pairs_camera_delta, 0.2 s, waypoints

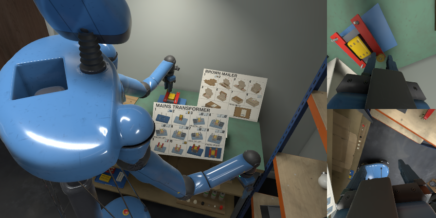R 368 383 1133, -4 76 65, 38 62 -69, 94. L 34 -145 1652, -4 76 65, -58 -55 61, 33. Base. Camera 1936, 4 -76 -65

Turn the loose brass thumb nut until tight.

R: position x=+0 y=+0 z=+0 | L: position x=+0 y=+0 z=+0 rotation rx=+0.4 ry=-8.2 rz=-6.7 grip=-33 | base forward=+0 left=+0 turn_left=+0.0
